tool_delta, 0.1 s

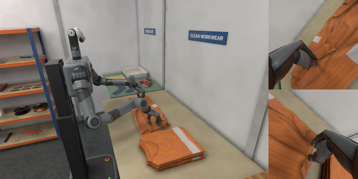R 106 728 1076, -3 100 -1, 97 3 25, 34, tips 17 21 123, 26 72 125, 6 72 125, -15 72 121. L 23 726 1516, -6 100 0, -99 -6 15, 0, tips 16 -36 125, 24 -50 125, 6 -50 126, -13 -48 121. Base. Camera 791, -2 38 92, 100 6 0

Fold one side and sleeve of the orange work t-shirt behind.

R500499499500500500501t500500500i500501500m500500500r500500500 L502521487502500493500t502481494i499507497m500506497r500500500
